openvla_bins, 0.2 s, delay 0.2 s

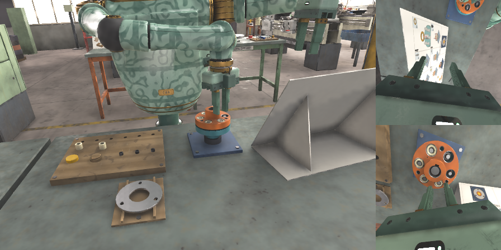R 102 -50 765, 5 91 42, 79 -30 54, 27. L 319 -209 665, -4 91 40, -12 -40 91, 60. Base. Camera 408, -5 -90 -43

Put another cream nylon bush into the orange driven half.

101 129 128 128 115 121 72 128 128 128 128 128 128 140 128 128 128
